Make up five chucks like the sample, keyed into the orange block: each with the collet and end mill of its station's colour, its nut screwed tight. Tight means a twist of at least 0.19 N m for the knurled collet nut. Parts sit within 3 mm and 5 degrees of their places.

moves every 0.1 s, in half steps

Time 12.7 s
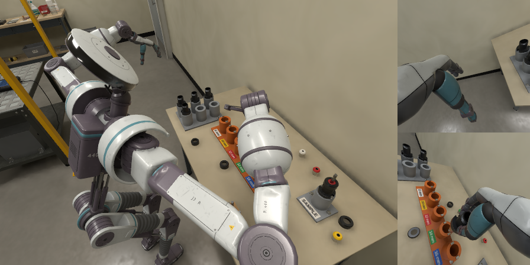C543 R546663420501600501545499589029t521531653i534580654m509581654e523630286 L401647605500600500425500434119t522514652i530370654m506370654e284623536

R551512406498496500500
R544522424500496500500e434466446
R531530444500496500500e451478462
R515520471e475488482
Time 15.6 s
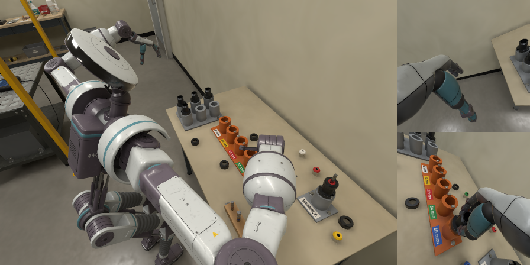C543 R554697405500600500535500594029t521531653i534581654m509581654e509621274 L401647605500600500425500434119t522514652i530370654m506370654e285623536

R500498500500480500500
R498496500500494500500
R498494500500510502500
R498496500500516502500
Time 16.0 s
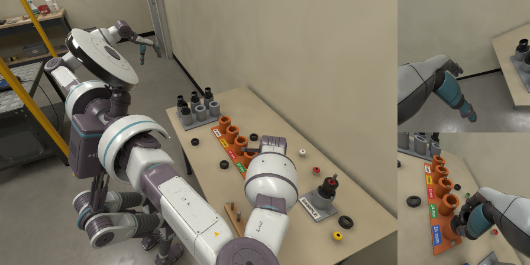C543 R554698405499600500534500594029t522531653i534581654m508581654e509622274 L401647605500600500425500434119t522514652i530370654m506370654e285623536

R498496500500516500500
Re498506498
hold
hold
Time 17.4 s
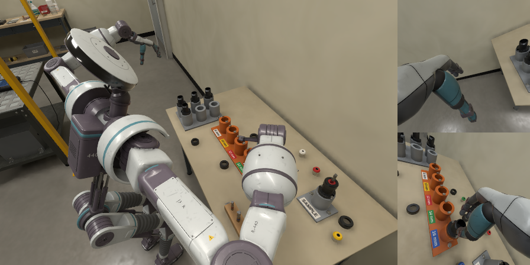C543 R553682406500600501534499594039t521526653i534586655m509586655e508621274 L401647605500600500425500434119t522514652i530370654m506370654e285623536

R452434563500462502500t501492500i500511500m500511500
R437458582498458502500t500493500i500510500m500509500
R432476591498458502500
R427492594500460502500
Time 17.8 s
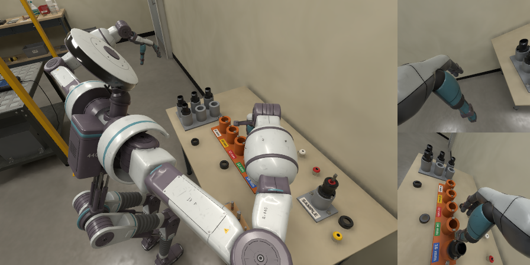C543 R541671421500600500507500600060t521518653i534598655m509598655e521629284 L401647605500600500425500433119t522514652i530370654m506370654e285623536

R426496592500462500500
R426500590500464500500e575550599
R426500592500464502500e573544607
R426502592500464502500
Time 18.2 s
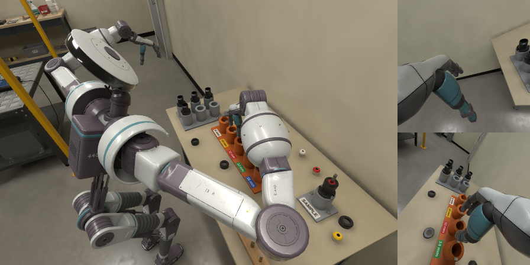C543 R525671440500600500480500598061t521517653i534599655m509599655e537640305 L401647605500600500425500434119t522514652i530370654m506370654e285623536

R426502592500464502500
R426502592500464500500
R428502591502464500500e545534634
R426502590502464502500e537528634
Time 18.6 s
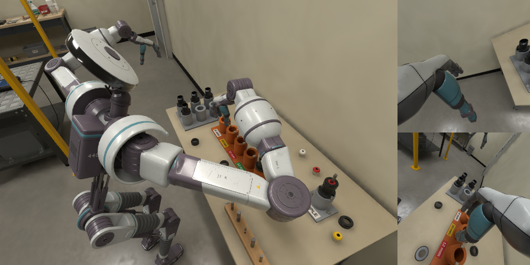C543 R510671459500600499455501589061t521517653i534599655m509599655e549648332 L401647605500600500425500433119t522514652i530370654m506370654e285623536

R426502590500464502500e530524639
R426502590500464500500e522524642
R428500591502464500500e512520644
R426502590502464500500e504518641
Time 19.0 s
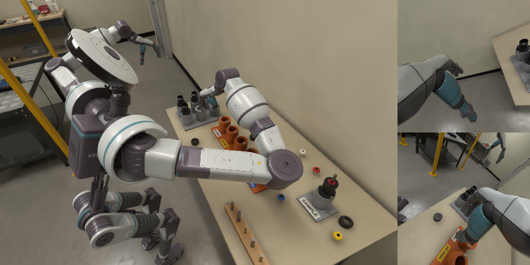C543 R495672478500600499433501574061t521517653i534599655m509599655e554653362 L401647605500600500425500433119t522514652i530370654m506370654e285623536

R426502590500464500500e494514645
R426502590500464500500e485510642
R426502590502464502500e478508636
R426504590502464502500
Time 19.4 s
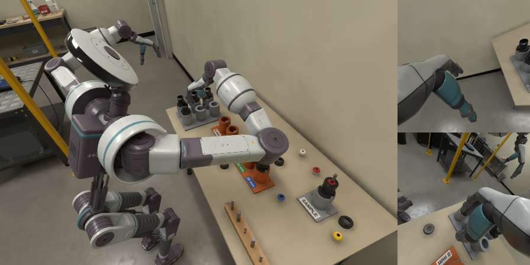C543 R481672495500600499417501556061t521517653i534599655m509599655e551655392 L401647605500600500425500433119t522514652i530370654m506370654e285623536

R428504591502464500500
R428510589502462500500
R429516587502464500500e448502622
R439530571500466500500e450506600
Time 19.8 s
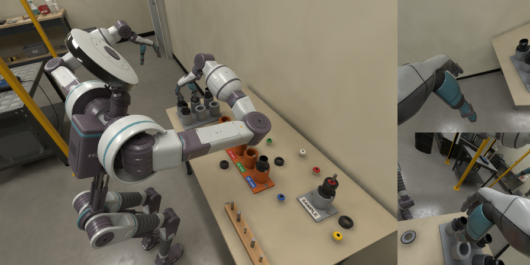C543 R464674516500600500404500529061t521517653i534599655m509599655e541657420 L401647605500600500425500433119t522514652i530370654m506370654e285623536

R456536552502472500500
R478530528502482500500
R493514509
R500504498
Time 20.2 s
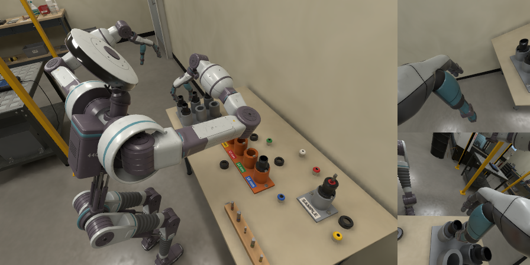C543 R458680523500600499401500515061t521517653i534599655m509599655e535659430 L401647606500600500425500434119t522514652i530370654m506370654e285623536

hold
hold
hold
hold
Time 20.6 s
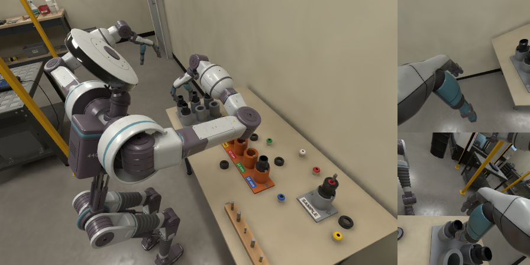C543 R458680523500600500401500515061t521517653i534599655m509599655e535659430 L401647605500600500425500434119t522514652i530370654m506370654e285623536

hold
R502500500
hold
hold
hold
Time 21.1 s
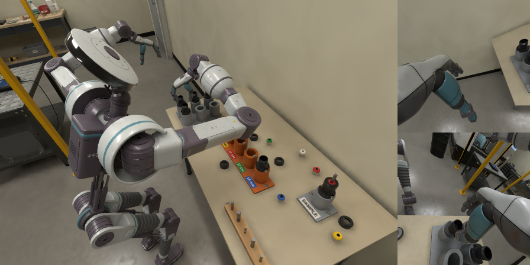C543 R458680523500600500401500515061t521517653i534599655m509599655e536659430 L401647605500600500425500434119t522514652i530370654m506370654e285623536

R502522500t500505500i500496500m501496500
R502544500t500507500i500495500m501495500
R502558500i500495500m500495500
R502558500t500502500i499499500m500498500
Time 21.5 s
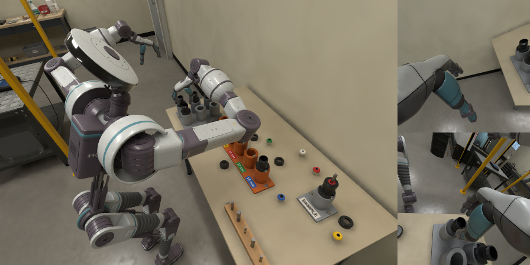C543 R459688523500600500401500515051t521523653i534595655m509594655e535663428 L401647605500600500425500434119t522514652i530370654m506370654e285623536

R500556500t501509499i499495500m500495499e498522490
R498550500t500501500i500498500m500498500
R500530500t500505499i500496499m500496499
R500514500t500497500i501500500m500501500
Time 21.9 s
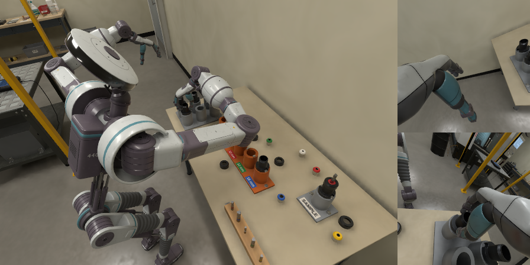C543 R459698523500600500401500515043t522527653i533591654m509591654e535668426 L401647605500600500425500434119t522514652i530370654m506370654e285623536

Ri500501500
R500502500
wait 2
Rt500501500i500499500m500499500
Rt500504500i500495500m500496500
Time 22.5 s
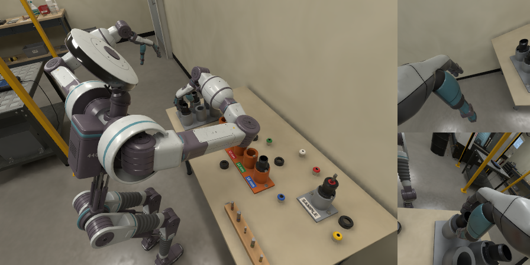C543 R459698523500600500401500515045t522525653i534591655m509591654e534668426 L401647605500600500425500434119t522514652i530370654m506370654e285623536

hold
Rt500504500i500495500m500496500
Ri500495500m500496500
Rt500503500i500495500m500496500
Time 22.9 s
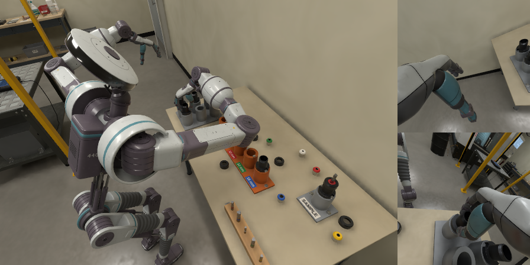C543 R459698523500600500401500515036t522529653i534585655m509586654e535668426 L401647605500600500425500434119t522514652i530370654m506370654e285623536

Rt500498500i501500500m500496500
Rt500499500i500499500m500501500
Rt500511498i499494498m500496498
Rt502522495i498488497m499491497
Rt502521495m499490497
R500498500t502520495i499488497m499490497
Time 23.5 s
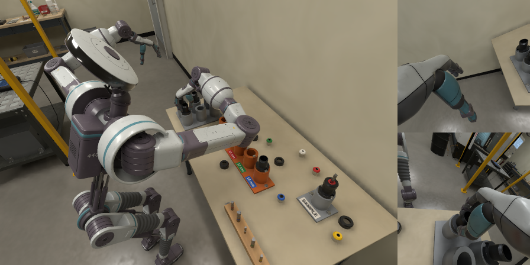C543 R459698523500600500401500515031t521532653i534583654m509583654e534668426 L401647605500600500425500434119t522514652i530370654m506370654e285623536

Rt502523494i498486497m500489497
Rt503526492i498485496m500488496
Rt503529491i498484496m500487495
R500496500m499487495
hold
R500494500t502523493i498487496m499490496
R500492500
R500488500t503526493i498486496m500488496
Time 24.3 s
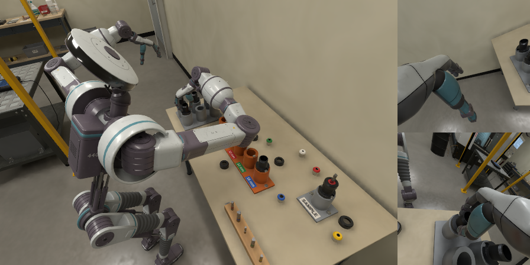C543 R459698523500600500401500515030t521532653i534583655m508583654e534668426 L401647605500600500425500434119t522514652i530370654m506370654e285623536

R500482500t503529491i497485495m500487495
R500474500
R498466498
R498444498
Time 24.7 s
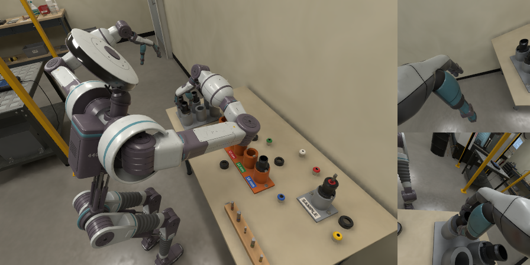C543 R459694523500600500401500515030t522532653i534583654m509583654e535667427 L401647606500600500425500434119t522514652i530370654m506370654e285623536

R500426500
R500416500e505456515
R500418498e506454513
R502412498500504500500e508448511
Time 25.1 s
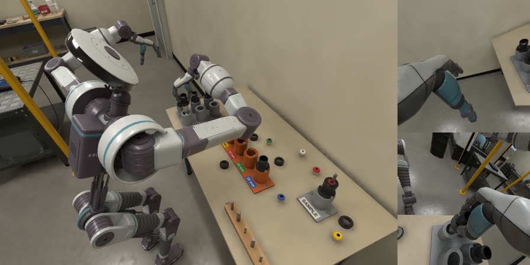C543 R459678523500600500401500515030t522532653i534583654m509583654e536659429 L401647606500600500425500434119t522514652i530370654m506370654e285623536

R507410491500512500500e514452498
R524416474500524500500e527458469
R541428455500532500500e540466438
R556446438500536500500e548474413
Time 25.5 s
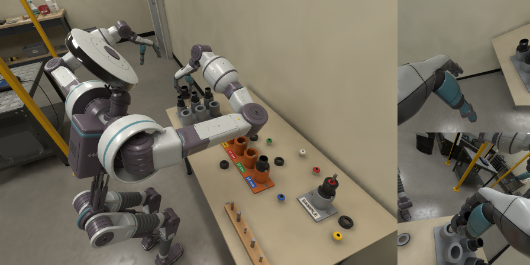C543 R465663517501600500406501533030t522532653i534583654m509583654e541651424 L401647606500600500425500434119t522514652i530370654m506370654e285623536

R563462429500538500500e549484396
R570478423498538500500e547492384
R572486421498538502500e543494373
R573492419500538500500e535496370
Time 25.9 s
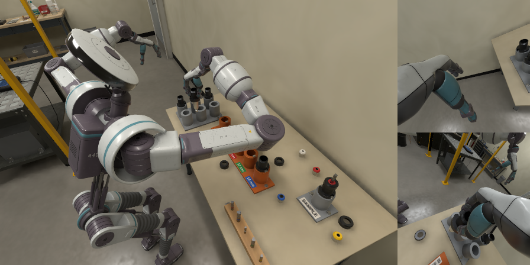C543 R479660501500600500419500558030t522532653i534583654m509583654e550648400 L401647606500600500425500434119t522514652i530370654m506370654e285623536

R575494416500536500500e527496370
R575494416498536500500e520494367
R575496416498536500500e514492364
R575496416500536500500e504490366
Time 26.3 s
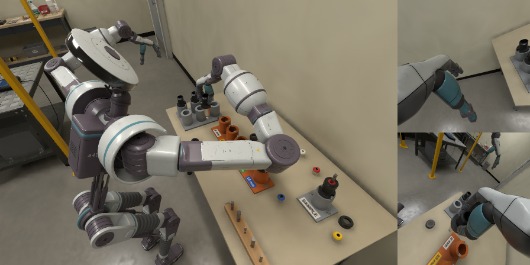C543 R495661483500600500437500577030t522532653i534583654m509583654e555648372 L401647605500600500425500434119t522514652i530370654m506370654e284623536

R575496416500536500500e495488365
R575494416498536500500e489484364
R575496416498538500500e482482367
R573496417500538498500e474482371
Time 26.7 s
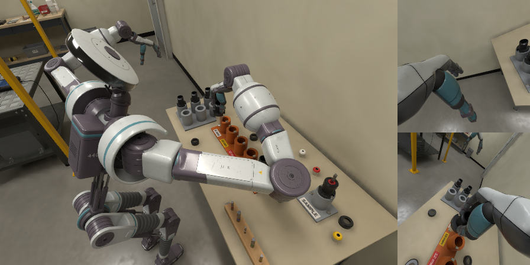C543 R511662466499600501460499592030t522532653i534583654m509583654e552646343 L401647605500600500425500434119t522514652i530370654m506370654e284623536

R573494417500536498500e467478376
R573494417498536500500e461476379
R575496416498536500500e454472386
R575498418500536498500e449470389
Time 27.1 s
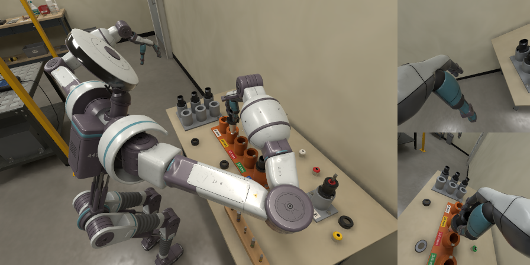C543 R527662448499600501486499599030t522532653i534583654m509583654e544641317 L401647605500600500425500434119t522514652i530370654m506370654e285623536

R573500419500538498500
R570506419498538500500
R567510426500536498500
R553522440500532498500
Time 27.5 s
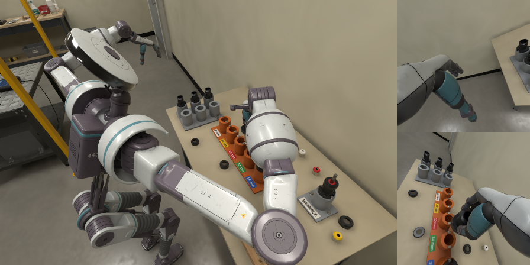C543 R542665432500600501512499599030t522532653i534583654m509583654e532635297 L401647605500600500425500434119t522514652i530370654m506370654e284623536

R537528457500528498500
R519520479500516500500
R505506495500506498500
hold
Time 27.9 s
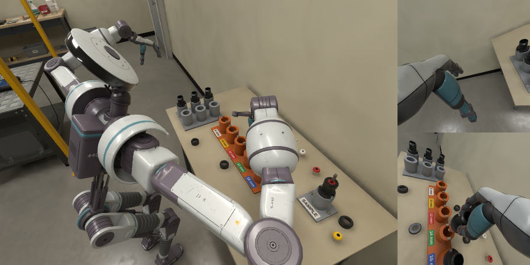C543 R546670428500600501523499597030t522532653i534583654m509583654e526633290 L401647605500600500425500433119t522514652i530370654m506370654e284623536

hold
R498492500500500500500
hold
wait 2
R496492501
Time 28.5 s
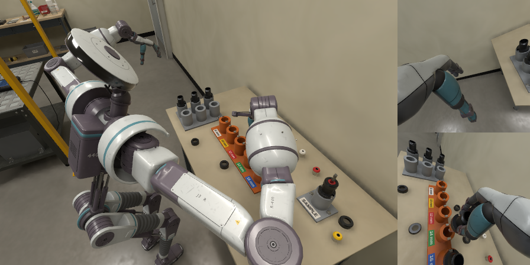C543 R546671428500600500523500597030t522532653i534583654m509583654e526633291 L401647605500600500425500434119t522514652i530370654m506370654e285623536

hold
hold
R498490498
hold
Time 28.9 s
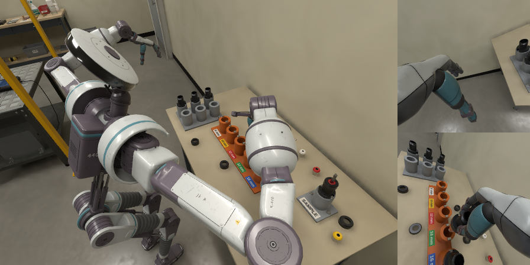C543 R545670428500600500523500597030t522532653i534583654m509583654e526633290 L401647605500600500425500434119t522514652i530370654m506370654e285623536

hold
R498516498502494500500
R497542494502488500500
R499566494500488500500
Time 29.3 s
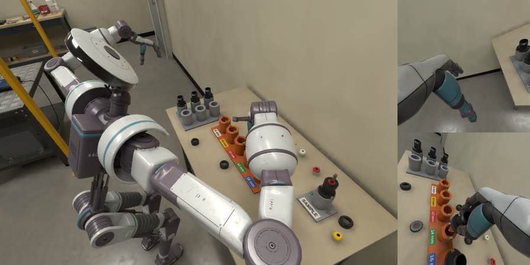C543 R545677428500600501518499598030t522532653i534583654m509583654e525633289 L401647605500600500425500434119t522514652i530370654m506370654e285623536

R499574496
R498568498
R498554500
R498540500
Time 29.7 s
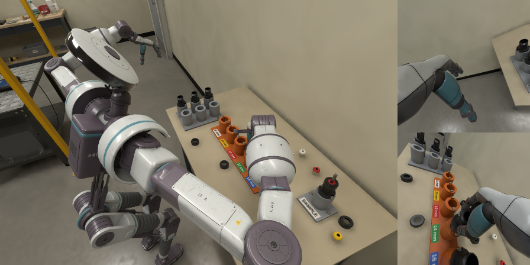C543 R545692428500600501516499599030t522532653i534583654m509583654e525634289 L401647605500600500425500434119t522514652i530370654m506370654e285623536

R498532498500498500500
R498516498500492500500
R500502500502486500500
R500496500500482500500
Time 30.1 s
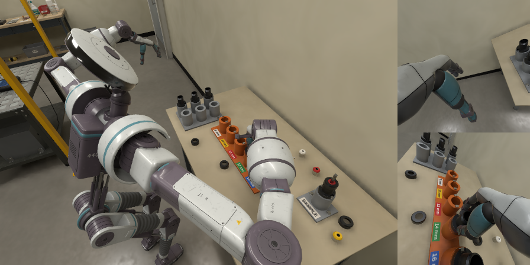C543 R545696427500600501509499600030t522532653i534583654m509583654e525635289 L401647605500600500425500434119t522514652i530370654m506370654e285623536

R500498500500478500500
R498496500500476500500
R498494500500480500500t501529491
R498494500500496502500
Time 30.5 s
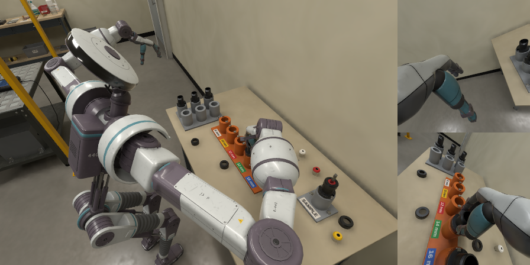C543 R546697427500600501495499600030t524532653i533583654m509582654e526637290 L402647605500600500425500434119t522514652i530370654m506370654e285623536

R496496501500510502500
R496498501500516500500
R498496500500514500500
R498494498500508500500
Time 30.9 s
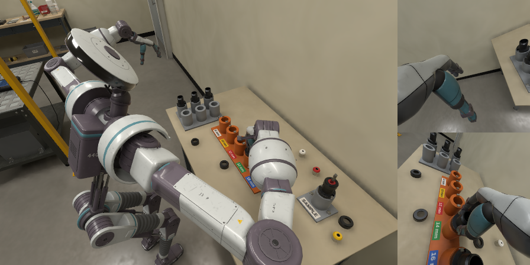C543 R545698428499600501504499600030t522532653i534583654m509583654e526636290 L401647605500600500425500434119t522514652i530370654m506370654e285623536

hold
Rt500528491i498485496
hold
R500500500t500522494i498488497m500490496
R500498500t500507499i499496499m500496499
Rt500499500i500501500m500501500
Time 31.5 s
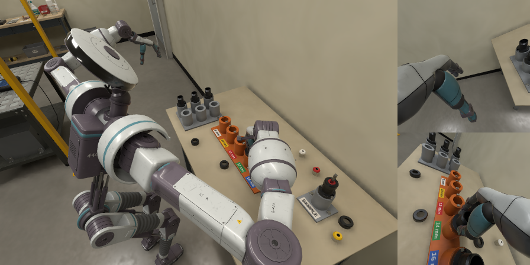C543 R545698428499600501505499600031t521532653i534583655m509583654e526636290 L401647605500600500425500434119t522514652i530370654m506370654e285623536

R500496500
R500492498i500501500m500501500
R500470498t500500499i500501500m500501500
R498446500t500498500i500503500m500503500
